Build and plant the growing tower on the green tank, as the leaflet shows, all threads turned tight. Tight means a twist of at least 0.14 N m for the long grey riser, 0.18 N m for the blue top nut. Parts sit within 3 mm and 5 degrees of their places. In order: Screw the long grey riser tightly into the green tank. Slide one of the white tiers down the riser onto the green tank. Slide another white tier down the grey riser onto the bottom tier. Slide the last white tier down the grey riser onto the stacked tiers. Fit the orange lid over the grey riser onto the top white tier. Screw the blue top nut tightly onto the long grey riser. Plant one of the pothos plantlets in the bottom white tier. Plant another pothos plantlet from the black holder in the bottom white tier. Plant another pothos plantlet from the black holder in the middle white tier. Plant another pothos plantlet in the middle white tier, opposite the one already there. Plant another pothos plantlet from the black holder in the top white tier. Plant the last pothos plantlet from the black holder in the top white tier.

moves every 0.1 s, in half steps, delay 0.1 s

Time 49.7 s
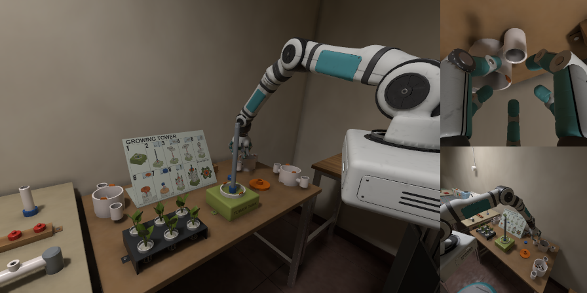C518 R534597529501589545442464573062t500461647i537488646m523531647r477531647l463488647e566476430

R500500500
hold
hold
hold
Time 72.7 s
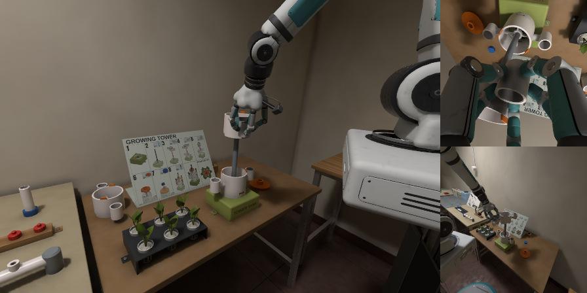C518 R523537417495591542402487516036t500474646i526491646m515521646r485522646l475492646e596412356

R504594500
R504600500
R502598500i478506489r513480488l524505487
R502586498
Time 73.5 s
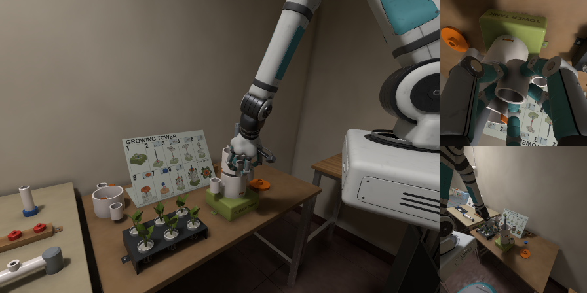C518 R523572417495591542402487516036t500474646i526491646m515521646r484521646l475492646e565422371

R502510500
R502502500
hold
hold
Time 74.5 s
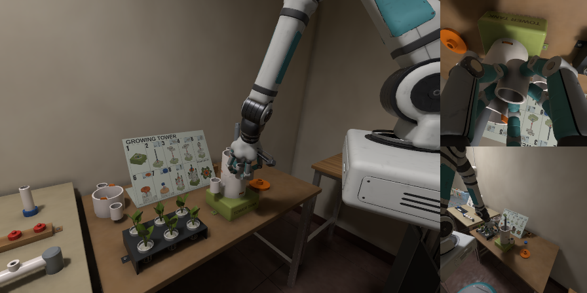C518 R524574417494591542402487516036t500474646i526491646m515521646r485521646l475492646e562424373

hold
R504498500500502500500t500513494i482506492m489487492r510484491l520503490
R502496500t500505498i493502497m496495497r504493497l508501497
Rt500499500i501500500m500501500r499500500l500499500
R502494500r499500500l499500500
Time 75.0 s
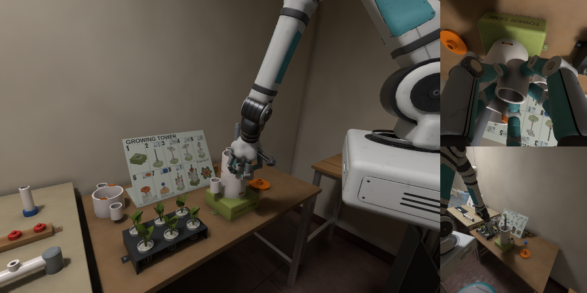C518 R524574417495591541402487516037t500473646i527490646m516521646r485522646l474492647e563424373

R504494500m500501500r499500500
R504490500t500500499i500500499r499500500l500500499
R502482502t500498499i502500499m501502499r499502499l498499499
R502464500t500493500i506498500m503505500r496505499l493497499
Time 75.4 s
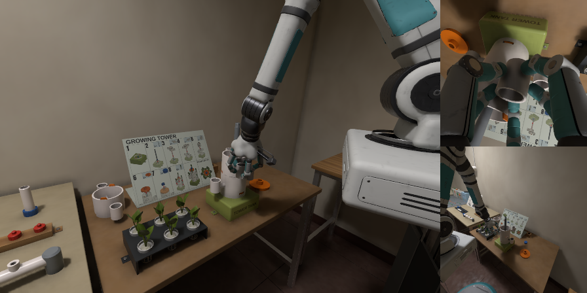C518 R524573417495591542402487516041t500472646i528490646m517523646r483523647l472491647e563423372

R502448500t500497500i503500500m501502500r498502500l497499500
R494448499502498502500t500496501i504499501m502504501r497503501l496499501
R478458496501498506500t500495501i506499501m504505501r497504501l495498501
R445466492501498510500t500494500m504505500r497505500l495498500
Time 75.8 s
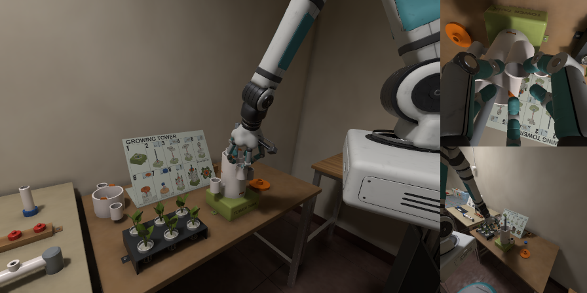C518 R523563417493590543402486515050t500467646i533489646m519526646r480527647l468490647e571419368

R412472493501500514500i503499500m503504500
R390490492496508516500t500498500i501500500
R380508495492514517500r499501500
R380526497488516517500
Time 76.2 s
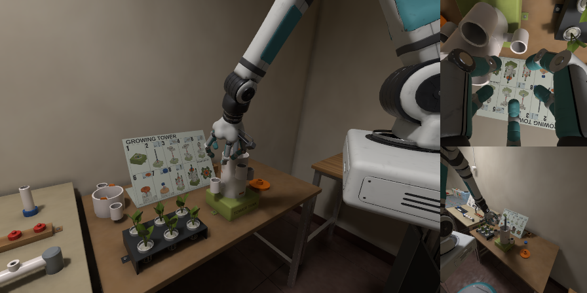C518 R502559415486590542405476519061t500461646i537488647m522531646r478531647l463488647e568420367

R381536500488518517500
R383542500488518515500
R386546498486518515500
R390550496486520517500
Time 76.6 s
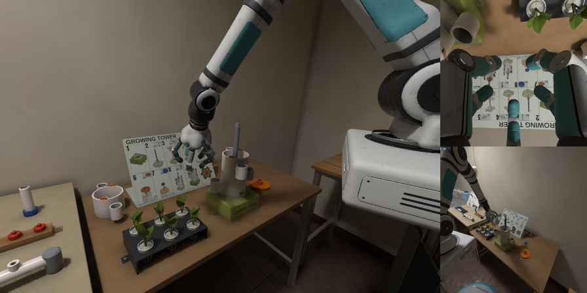C518 R476568414482591536411469534061t500461647i537488647m523531646r477531647l463488647e551430370

R390552496486520517500
R388554494486518517500
R388554492486518519500
R390552490486518519500
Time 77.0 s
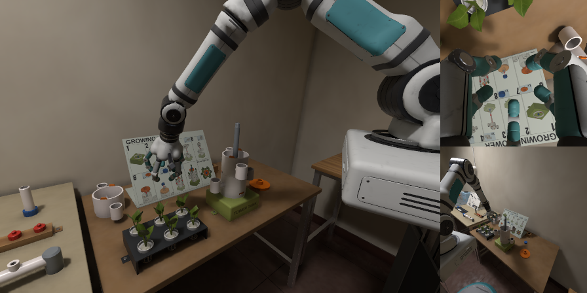C518 R454578413477592530420464548061t500461647i537488647m523531646r477531647l463488647e535446373

R390550490486518521500
R389550488488516523500
R391548486488514523500
R407540486492508519500
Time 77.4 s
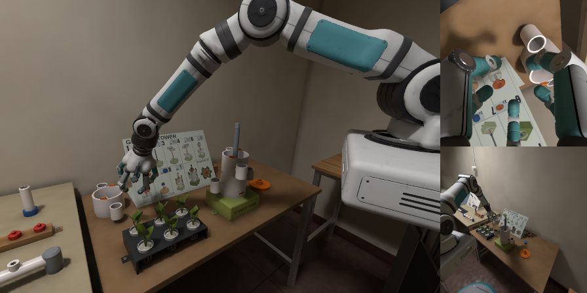C518 R429590410468591525433460562061t500461647i537488647m523531646r477531647l463488647e524466374

R429532488496502516500
R458526494
R486522499499500506500
R500512502
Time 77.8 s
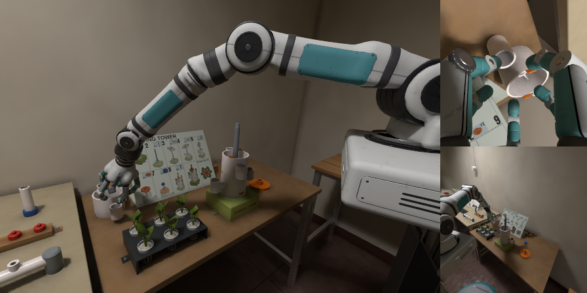C518 R412598407460589522440456566061t500461647i537488647m523531646r477531647l463488647e518482373

hold
hold
hold
R500510500500498500500
R498526498
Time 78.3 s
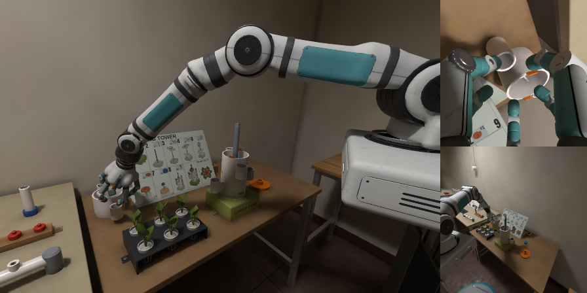C518 R411600407458588522440455566061t500461647i537488647m523531646r477531647l463488647e518484374

R500544498
R500554500t500502500i498500500m499499500r501499500l502501500
R502550500t500506500i495502500m497496500r503496500l505502500
R504540500t500509500i492503500m495493500r505493500l508503500
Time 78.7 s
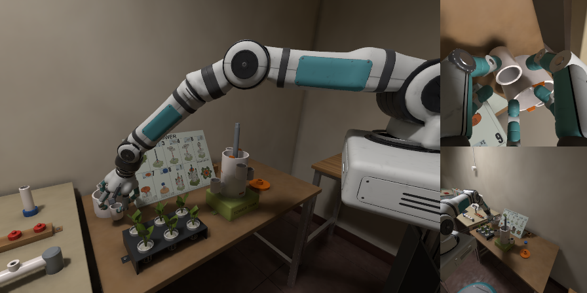C518 R411609407459588522439455566061t500462647i537488647m523531646r477531647l463488647e517492374

R504526500t500510500i490503500m494492500r506491500l510503500
R504518500t500511500i489503500m493491500r507490500l511503500
Rt500511500i489504500m493490500r507490500l511504500
Rt500503499i497501498m497495498r503496498l504501498
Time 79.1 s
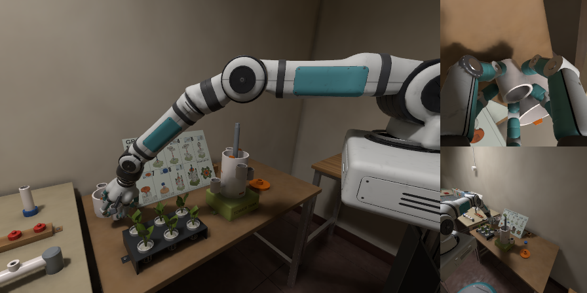C518 R411616407458588522440455566042t500472647i527491647m518525647r483523647l473491647e516499374

R502498502t500509494i490503493m492488492r508489492l512503493
Rt500515490i482506488m486480485r513481486l520506487
Rt500517490i480507488m484479485r514480486l522507487
R502490500i481507490m485480487
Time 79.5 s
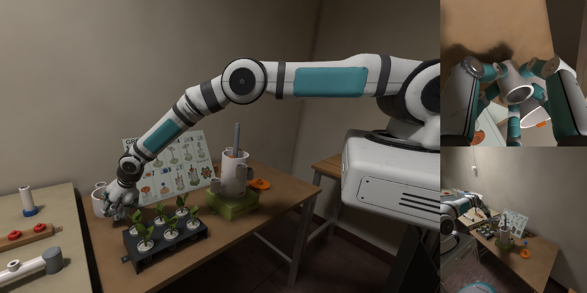C518 R411616407459589522439456566039t500474646i524492645m517523647r485522646l475492646e516499374

R502480498t500516492
R502458498
R504436498
R513414495502496502500
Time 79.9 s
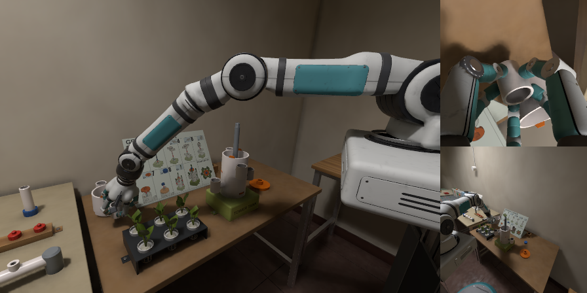C518 R411613406459589521439456566038t500474646i523492645m516523646r484522646l475492646e516495374

R525398489502494500500
R542394486502492500500
R556400486502490500500i482507491l521506488
R568408489500488498500
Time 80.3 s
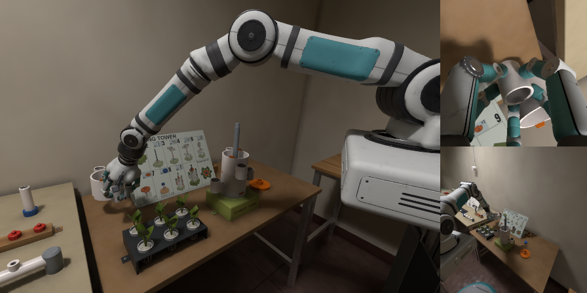C518 R416593404458589520437456564038t500474646i523492645m516523646r484522646l475492646e520474373

R573412494500486498500
R576416500500486500500
R580418504500486500500
R581420511502488500500
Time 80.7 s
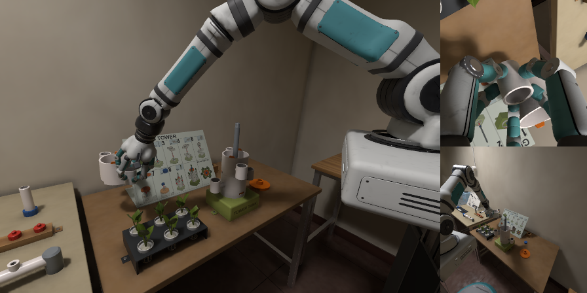C518 R431575402457589516430456557038t500474646i523492645m516523646r484522646l475492646e532451372

R583422517502488500500
R582422519500488500500
R584424523500488500500
R586426525502490500500i483508491r514480487
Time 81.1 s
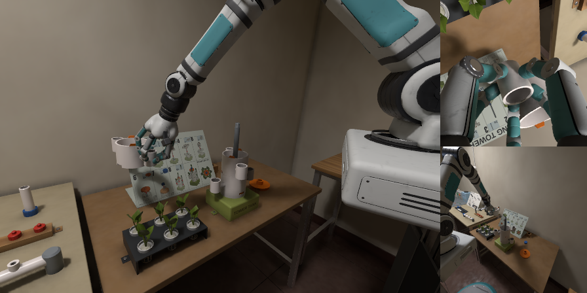C518 R448558405456589512425457551038t500474646i523492645m516523646r484522646l475492646e547434372

R588430527502490500500
R587432529500490500500
R587434531500490500500
R589434532502490500500
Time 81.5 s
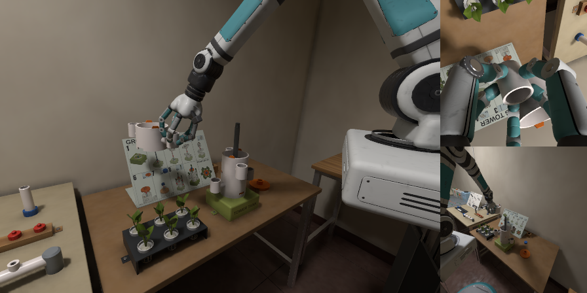C518 R466543410456589509421457545038t500474646i523492645m516523646r484521646l475492646e565422371

R591436532502492500500
R593440534500492502500m487479487l521508489
R593444534500492502500
R595448534502494500500
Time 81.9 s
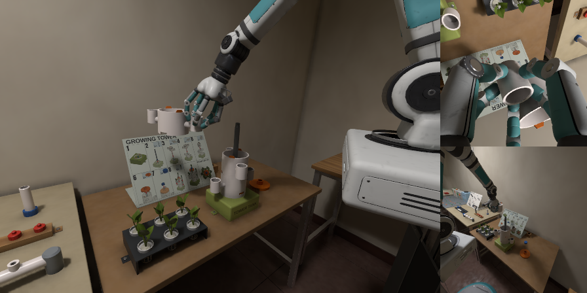C518 R485530417456589506419457539038t500474646i523492645m516523646r484521646l475492646e582415367

R597452534502494500500
R599456535502494500500
R601462533500494502500
R605468531500494502500m486479486r514480486l521507488
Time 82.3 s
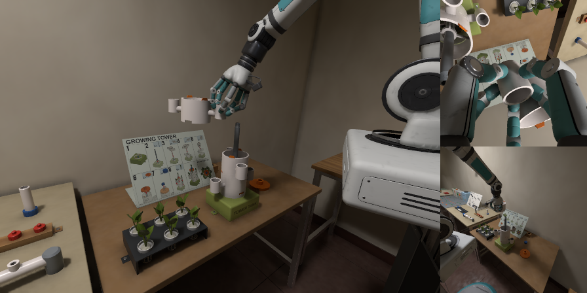C518 R506520424456590504417457535038t500474646i523492645m516523646r484522646l475492646e596412360

R607474529
R608484526502498500500i484507492
R606494523502496500500
R591504518
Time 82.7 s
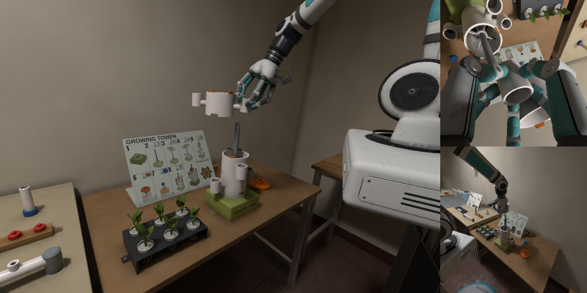C518 R528515430455589503416457532038t500474646i523492645m516523646r484521646l475492646e603412351

R567514511
R538528506
R514538503
R502542502
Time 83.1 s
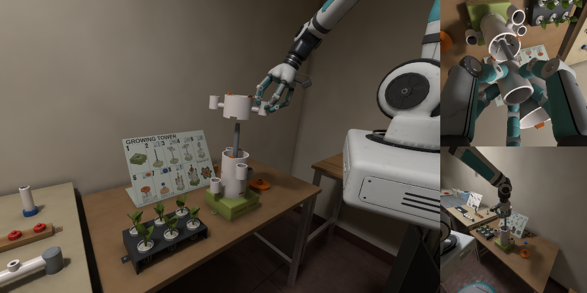C518 R543518432455589502415457531038t500474646i524492645m516523646r484521646l475492646e604412349

R500536500
R502520500
hold
R502496500
